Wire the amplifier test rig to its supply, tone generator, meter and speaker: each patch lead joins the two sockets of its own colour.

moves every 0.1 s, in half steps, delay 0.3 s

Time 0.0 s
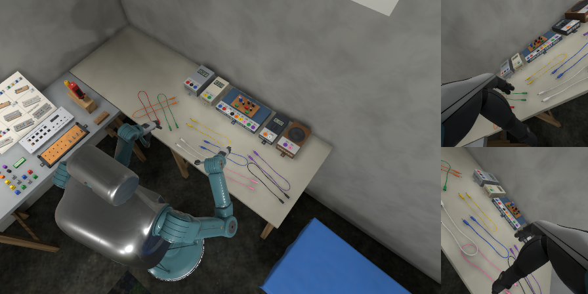C563 R491821394500600500541500591096t515488623i521606624m504606625e494815314 L403815427500600500458500409096t515512623i521394624m504394625e357823380

hold
Lm500502500
Li498500500m500519499
Li496500500m500544485
Li495500500m501554462
Lm502539457
Li498500500m502516470
Lm501504488
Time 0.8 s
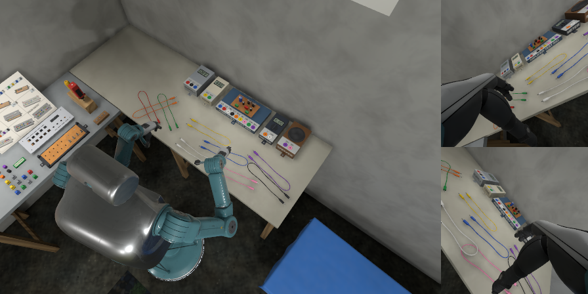C563 R491821394500600500541500591096t515488623i521606624m504606625e494815314 L403815427500600500458500409080t515512623i517394624m505440608e357823380

Lm500501494
Lm500500495
Rm500498500
Ri498500500m500481499 Lm500500499
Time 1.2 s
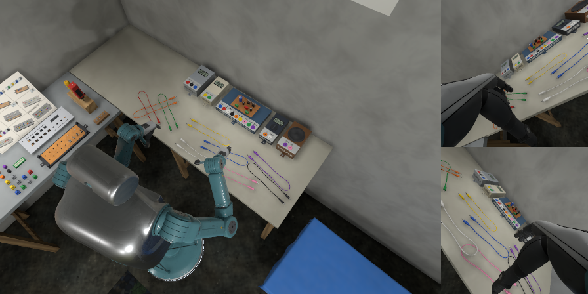C563 R491821394500600500541500591096t515488623i521606624m504606625e494815314 L403815427500600500458500409072t515512623i516395624m506456578e357823380

Ri496500500m500456485
Ri495500500m501446462
Rm502461457
Ri498500500m502484470
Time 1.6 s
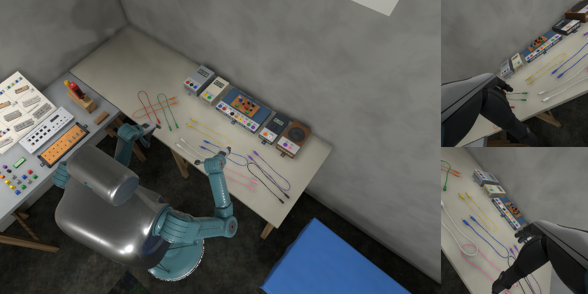C563 R491821394500600500541500591091t515488623i519605624m504582622e494815314 L403815427500600500458500409072t515512623i515394624m506456574e357823380

Rm501496488
Rm500499493
hold
L498502501
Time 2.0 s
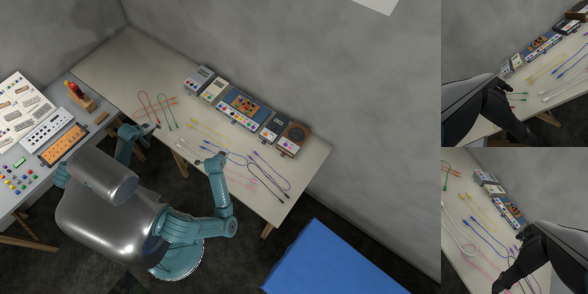C563 R491821394500600500541500591072t515488623i516605624m506544580e494815314 L403815427500600500458500409072t515512623i515394624m506456574e357823380

L494506508498502501500
L485516519496504501500e476500513
L473524529493504501500e457498521
L460530540490506501500e444496527
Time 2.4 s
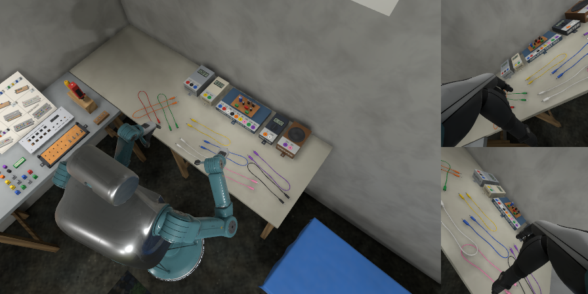C563 R491821394500600500541500591072t515488623i516606624m506544575e494815314 L403815428500600500458499409072t515512623i515394624m506456574e356823380

L447530549486506499500e431490531
L434528555485504495500e418486534
L422518560482502489500e408478535
L412504561483500483500e404472533
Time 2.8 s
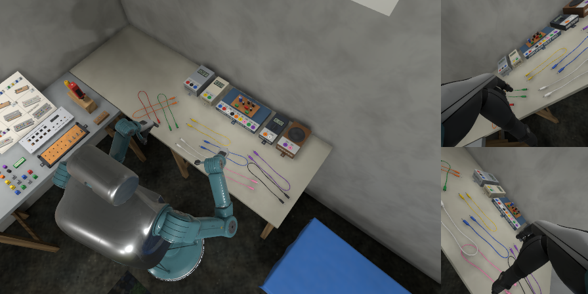C563 R491821394500600500541500591072t515488623i516606624m506544575e494815314 L396820434499600494455494411072t515512623i515394624m506456574e349822383

L407484560484498479500e403462532
L406464556486496475500e405456528
L409444551491494471500e408450522
L415430545495492470500e414448517
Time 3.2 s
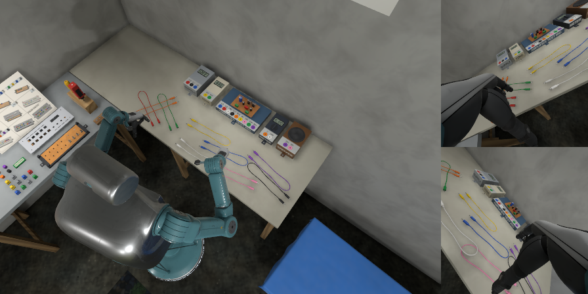C563 R491821394500600500541500591072t515488623i516606624m506544575e494815314 L380823446507598481453487413072t515512623i515394624m506456574e331818391

L424420537498492470500e425448512
L434418528499494472500e438452509
L448426519502496475500e451460505
L464440513501496480500e464470502
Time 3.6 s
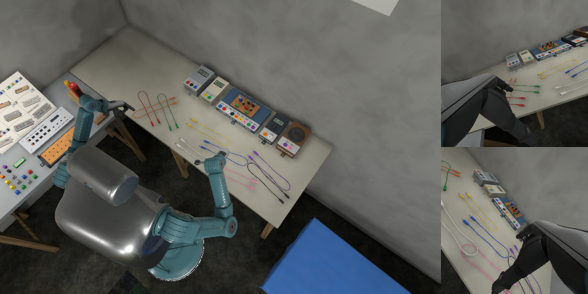C563 R491821394500600500541500591072t515488623i516606624m506544575e494815314 L360808458531592477455492411072t515512623i515394624m506456574e308805397

L477460507502496487500e479480500
L490482504
hold
hold
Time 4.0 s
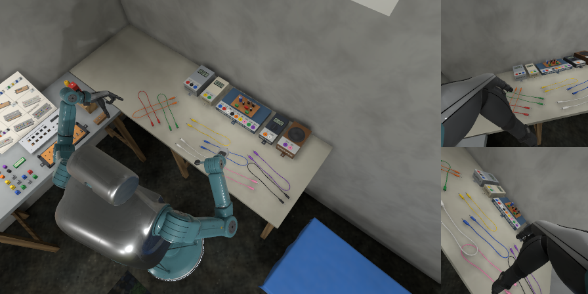C563 R491821394500600500541500591072t515488623i516606624m506544575e494815314 L353795461544587478457499410072t515512623i515394624m506456574e301799397

hold
R522478492502500506500t500501500i500499500 L500500500t500499500i500501500
R546456483506500513500t500506502i500494502 Lt500494502i500506502
R568440478510498523500t500511501i500489501 Lt500489501i500511501
R577434475512498529500t500514500i500485498 Lt500486500i500515498
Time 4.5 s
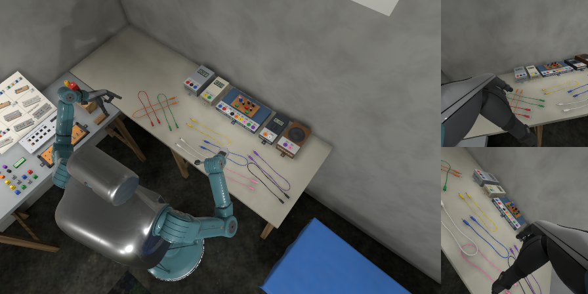C563 R491821394500600500541500591072t515488623i516605624m506544575e494815314 L352794461545587479458500409072t515512623i515395624m506456574e300798397

R580428473515500532500t500511498i500489496e547462475 Lt500489498i500511496
R581428471515500535500t500509493i500490488e550456472 Lt500491493i500510488
R581428471515498535500t500511486i500488485e552450471 Lt500489486i500512485
R575436474515498532500t501510485i501490488e541456480 Lt501490485i501511488
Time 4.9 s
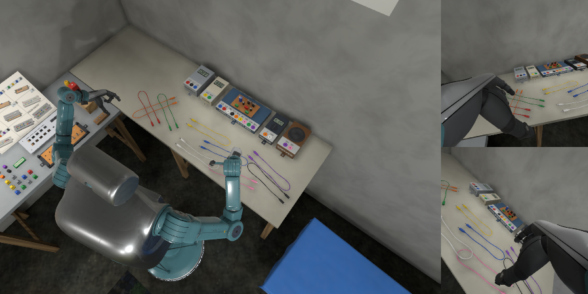C563 R505808389482598508541500591050t515501624i516590624m506544575e499811312 L352794461545587479457500409051t515499624i516410624m506456574e300798397

R565464477511500525500t501510489i501490494 Lt501490489i501510494
R551496482507500518500t501512495i501491499 Lt501488495i501509499
R529508491505500509500i501495499 Li501505499
Rt501510500i501495500 Lt501490499i501505500
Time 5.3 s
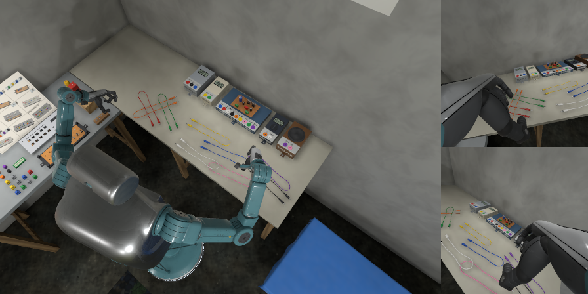C563 R522793383458589518540500592028t517516608i516574608m506544575e510801306 L352794461545587479457500409028t517484608i516426608m506456574e300798397

Rt500503500i500497499 Lt500498500i500503499
Rt500504497i502489495m500500498 Lt500495497i502511495m500500497
Rt500498499i500497500m501500500 Lt500502500i500503500m500501500
Rt501501500 Lt501499501m500500501
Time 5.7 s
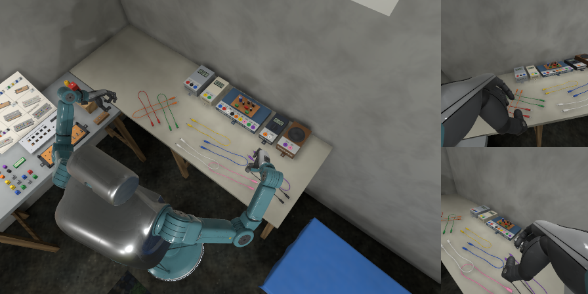C563 R526794382454587520540499592013t517527607i517568608m506544574e510801305 L352794461545587479457500409013t517473606i517433608m506456574e300798397

Rt500502500i500498501 Lt500497499i500503500m500500501
R500504500t500500501i500501501 L500504500t500499500i500499501
R501518502498500501500t500501501m499500500e508508488 L500518500t500499500e487508498
R501536502e514520480 L500536500e479520497
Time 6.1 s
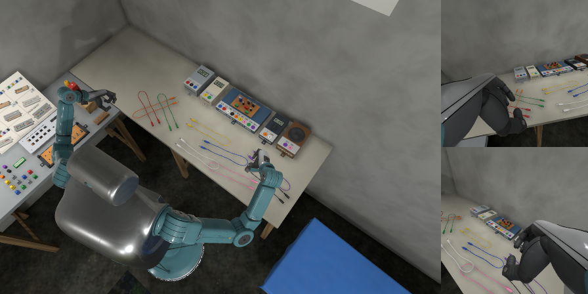C563 R525794382454587520540500592009t518529606i518563607m507543574e510801305 L352794461545587479457500409009t518471606i518438607m506457574e300798397

R500550500t500501500e514532477 L500550500e478530496
R500554500e509536476 L501554502e482536495
R500550500e508534482 L500550500e486536496
R500544500e508532485 L500544500e489534499
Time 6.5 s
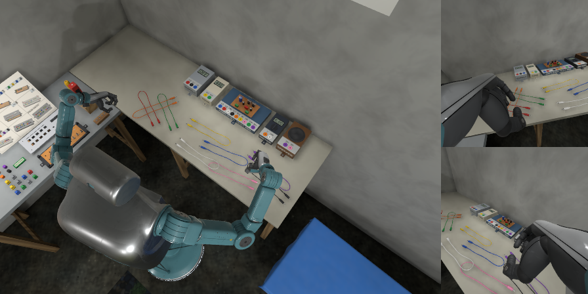C563 R526800382454587520540501592009t518530607i518564608m506543574e511803303 L352800461545587479457500410008t518470606i518436608m506457574e297800396

R500540500e511530485 L500540500e487530501
R500534500e512528487 L500534500e486528502
R500522500e515516487 L499520498e486518505
R499506498e511502488 Le489504502
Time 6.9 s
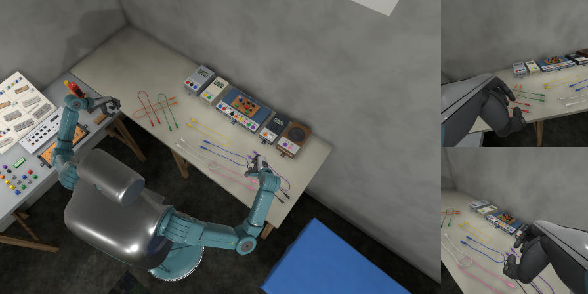C563 R526810383454587520540500592009t518530607i518564608m506543574e513810299 L352810461545587479457500410008t518470606i518436608m506457574e294808396

hold
hold
hold
R501502502
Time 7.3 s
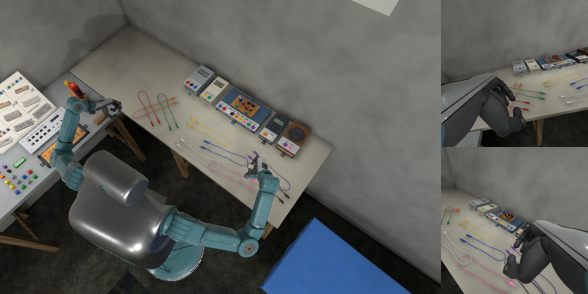C563 R525814382454587520540500592009t518530607i518564608m506543574e516814296 L352813461545587479458500409008t518470606i518436608m506457574e291812396

B502499497
B507495487
B516489472
R506504500500500500500 B525483457
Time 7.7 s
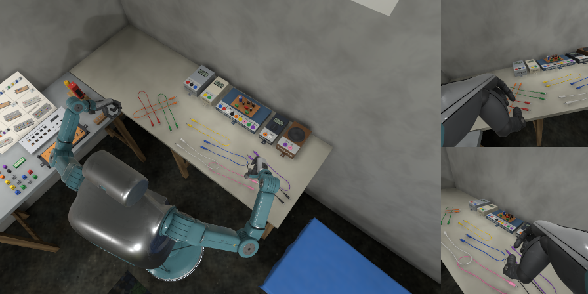C563 R526814382454587520540500592009t518530607i518564608m506543574e516813296 L352814461545587479457500410008t518470606i518436608m506457574e291811396

B532477445
R504502502 B536473436
B539471431
B540470429
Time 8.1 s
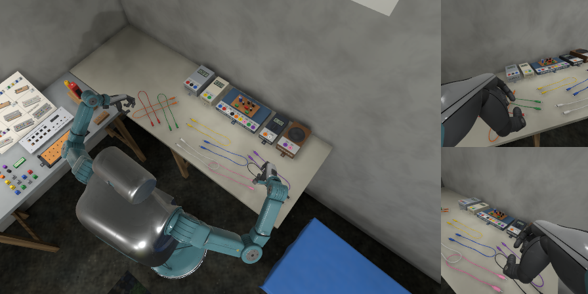C563 R543814372457587525551500586009t518530607i518564608m506543574e523814287 L380814471542587474447500415008t518470606i518436608m506457574e312811413

B539471430
B536473435
B531477444
B525482456
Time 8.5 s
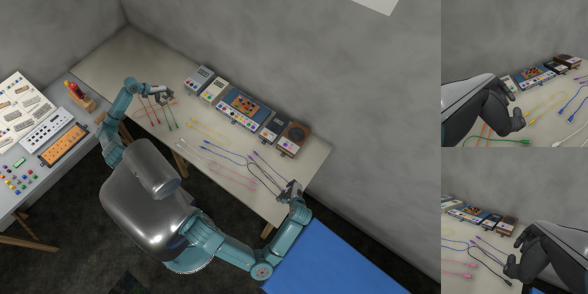C563 R567814352462587533566500575009t518530607i518564608m506543574e530813274 L425814479536587466432500427008t518470606i518436608m506457574e342811433

B517488470
B508495486
hold
hold
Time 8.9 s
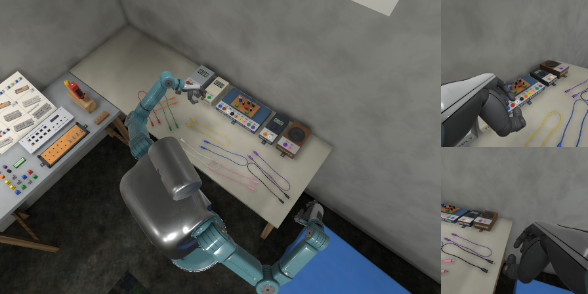C563 R584814331468586538577500564009t518530607i518564608m506543574e536814259 L464814479530587461421500438008t518470606i518436608m506457574e378811448

hold
R503502500
hold
hold
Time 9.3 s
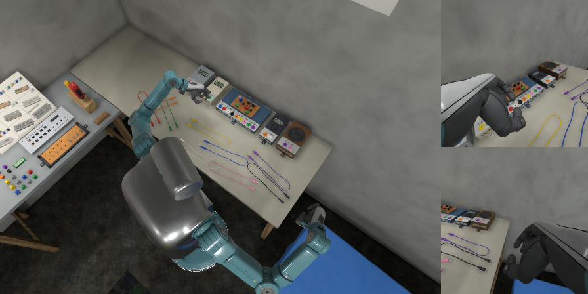C563 R584813329468587539578500563009t518530607i518564608m506543574e536813257 L466814479530587461421500439008t518470606i518436608m506457574e382811449

L476518513500492500500
L453536525500482500500
L435550535500470500500
L426556540500462500500
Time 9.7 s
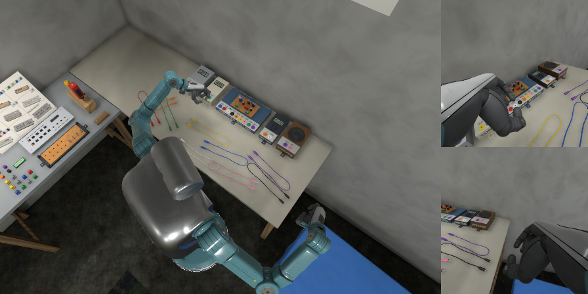C563 R584814329468587539578500563009t518530607i518564608m506543574e536813257 L466814479531587461421500439008t518470606i518436608m506457574e383811449

L424560540500456500500
L425558539501452502500
L427556538501450502500
L430554535500448500500
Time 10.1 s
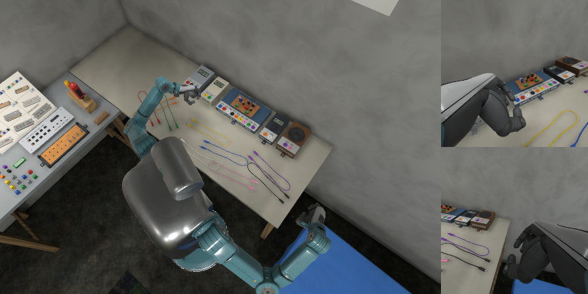C563 R585814329468587539578500563009t518530607i518564608m506543574e536813257 L451826488541586470440500420008t518470606i518436608m506457574e374820437

L432554535500446500500
L434554534500446503500
L434554534500448503500
L435552535500448500500
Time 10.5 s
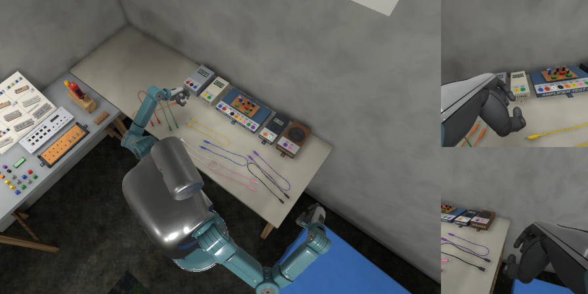C563 R585814329468587539578500563009t518530607i518564608m506543574e536813257 L438836496548586485469500405008t518470606i518436608m506457574e371826427

L434554537500448500500
L434554537501448502500
L432558538501450502500
L432560538500454500500
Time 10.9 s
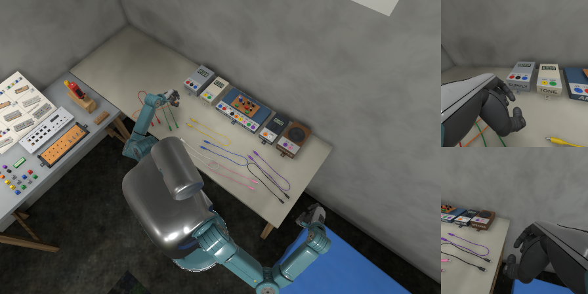C563 R585814329468587539578500563009t518530607i518564608m506543574e536813257 L424848504550586503507500400008t518470606i518436608m506457574e372833417

L439566540500458500500
L452570539500464500500
L479566531501474502500
L504558523500486503500
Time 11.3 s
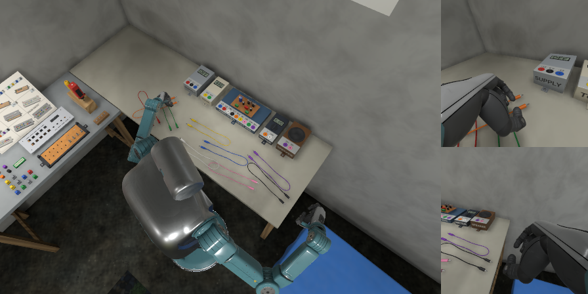C563 R585814329468587539578500563009t518530607i518564608m506543574e536813257 L409860513546586520541500409008t518470606i518436608m506457574e377838412

L513536512
L507512505500498500500
hold
hold
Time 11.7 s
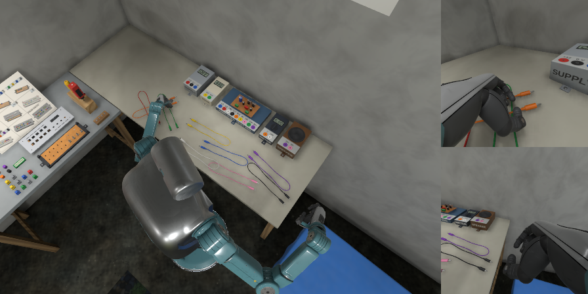C563 R585814329468587539578500563009t518530607i518564608m506543574e536813257 L406873519542587527555500417008t518470606i518436608m506457574e386841414

hold
L514512509
L524524516
L526530515
L519528510
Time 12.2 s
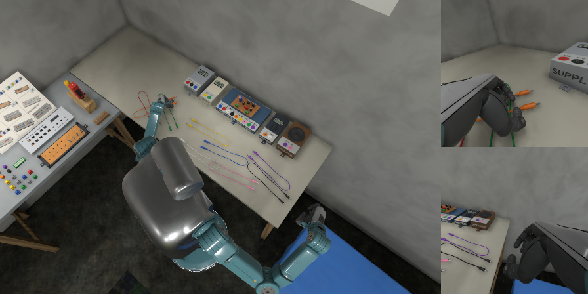C563 R585814329468587539578500563009t518530607i518564608m506543574e536813257 L406874519542587528556500417008t518470606i518436608m506457574e387841414

L510522505
L501516502
L500510500
hold
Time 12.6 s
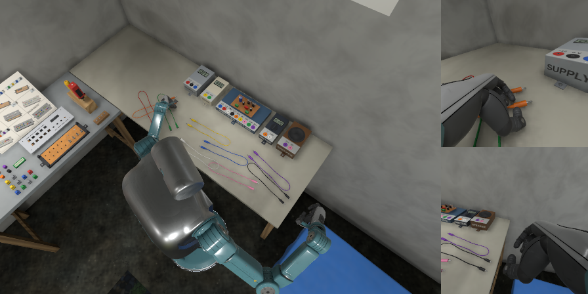C563 R585814329468587539578500563009t518530607i518564608m506543574e536813257 L411879522542587527555500417008t518470606i518436608m506457574e391842416

hold
Li499499500
Lt500498501i500502501
Lt500495501i500504501
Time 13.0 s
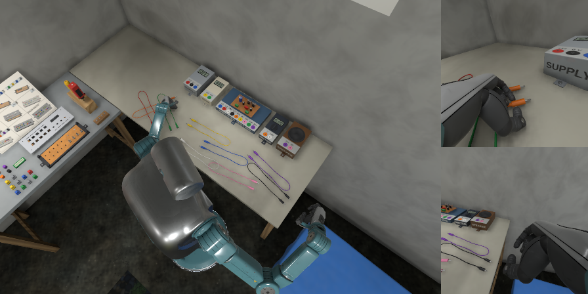C563 R585814329468587539578500563009t518530607i518564608m506543574e536813257 L411880522542586528555500417008t518470606i518437607m506457574e391842416

hold
Li501505500
Li500505500
Lt499501500i500501500
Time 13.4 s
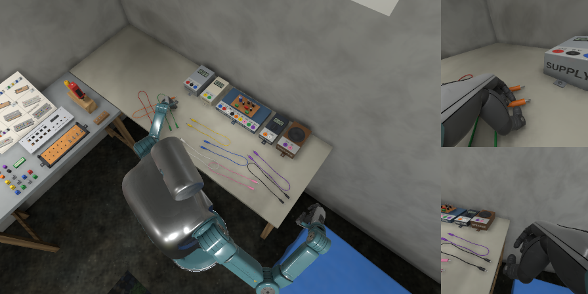C563 R585814329468587539578500563009t518530607i518564608m506543574e536813257 L411880522542586528555500417004t518467607i518439608m506457574e391842416

Lt499501499i500501499
Lt500499498i501502498m500500497
hold
L500502497500500500500t500498499i500503499m500500497
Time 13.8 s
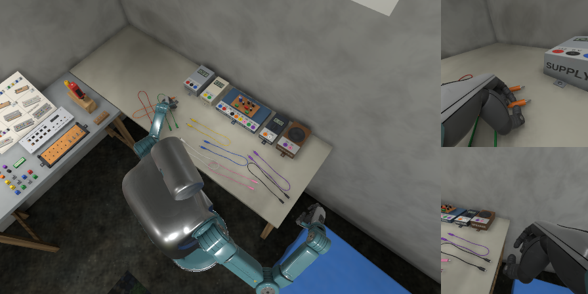C563 R585814329468587539578500563009t518530607i518564608m506543574e536813257 L411880522542586528555500417001t518466607i518442608m506457574e391842416

L499496498m500500497
L500492500
L500486500t500499500i500502500m500500497
L500480500
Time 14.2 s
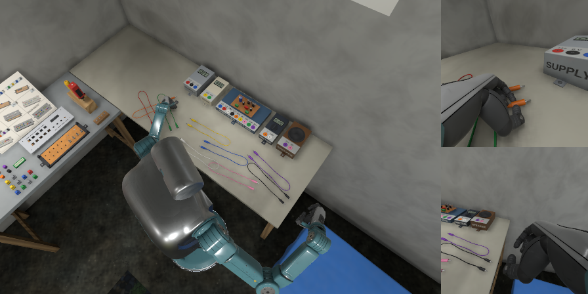C563 R585814329468587539578500563009t518530607i518564608m506543574e536813257 L411880522542587528555500417001t518466605i518442607m506457570e391842416

L500476500
L500470500t500498499
L500466500m500500501
L500476500
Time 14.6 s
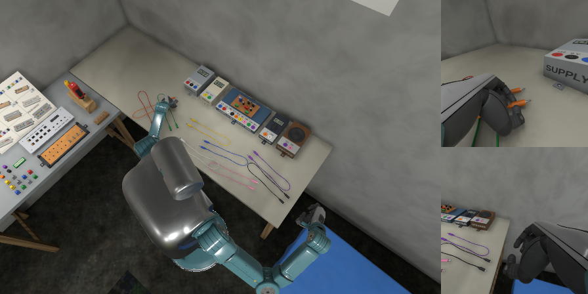C563 R585814329468587539578500563009t518530607i518564608m506543574e536813257 L411877522542586528556500417001t518466606i518443608m506457567e391842416

L500490500
hold
hold
hold
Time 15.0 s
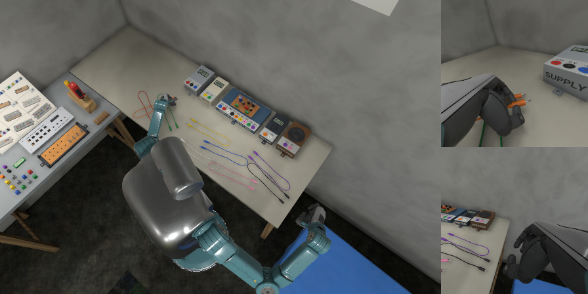C563 R585814329468587539578500563009t518530607i518564608m506543574e536813257 L411872522542586528556500417001t518466606i518442608m506457568e390841417

L500466500504500505500
L502430499509500508500t500496499i501504498
L503396500516498512500t500494498i501507497m500499498
L506382500520496517500t500493497i501507496e493492514
L507372502526494520500t500492496i501507496m500500497
